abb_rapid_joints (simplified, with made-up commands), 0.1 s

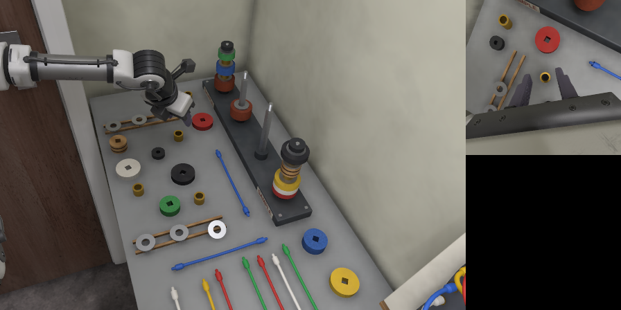R joints -71 92 97 111 -69 -66 126, 783 142 876, 43 7 -90, 15 -99 0, 44. Torso joints 631. Base. Camera 250 -369 1555, 57 36 -74, 61 -79 8
MoveAbsJ [-71.0,92.5,96.9,111.0,-68.8,-66.3,125.6], v10, fine, tool0;
g_MoveTo 43.5;
Set_torso [630.5];
Set_base [0.0,0.0,0.0];

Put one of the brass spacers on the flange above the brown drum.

MoveAbsJ [-71.4,92.3,97.3,111.1,-68.7,-66.6,125.6], v80, fine, tool0;
Set_base [0.1,0.0,0.0];
